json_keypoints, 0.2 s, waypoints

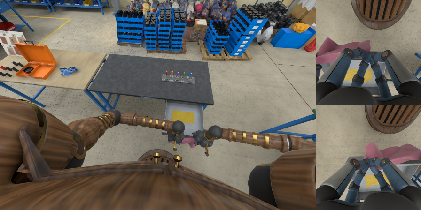R 327 -294 834, 0 5 -100, 70 71 4, 7, tips 0 -4 178, 9 5 178, 0 22 173, -14 4 177. L 324 -96 834, 0 -4 -100, -71 70 -3, 0, tips 0 12 177, 20 2 179, 2 -3 181, -10 2 181. Base. Camera 99 6 1744, 50 8 -86, 15 -99 0
{"right": {"points": [327.1, -300.7, 953.6, 317.9, -303.9, 833.2, 336.9, -284.5, 834.3], "thumb": [0.0, -4.4, 178.3], "index": [9.3, 5.4, 178.4], "middle": [0.0, 22.4, 172.7], "ring": [-14.0, 4.0, 177.0]}, "left": {"points": [324.2, -91.5, 954.3, 316.8, -89.1, 834.1, 331.1, -103.1, 834.7], "thumb": [0.0, 11.9, 177.4], "index": [20.0, 1.7, 178.8], "middle": [1.9, -3.1, 180.7], "ring": [-10.4, 2.5, 181.4]}, "base": [0.0, 0.0, 0.000]}

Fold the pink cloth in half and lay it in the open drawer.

{"right": {"points": [372.5, -305.1, 934.6, 365.5, -305.8, 814.4, 379.5, -291.6, 815.1], "thumb": [0.0, 9.5, 169.1], "index": [-11.8, 0.1, 164.5], "middle": [0.1, 18.0, 170.1], "ring": [4.0, -0.1, 165.5]}, "left": {"points": [370.8, -93.4, 934.5, 363.9, -92.5, 814.3, 378.2, -106.5, 815.0], "thumb": [0.0, 0.1, 170.2], "index": [-1.2, -0.4, 166.4], "middle": [0.0, 20.1, 166.3], "ring": [16.3, -0.3, 164.0]}, "base": [0.2, 0.2, 0.000]}
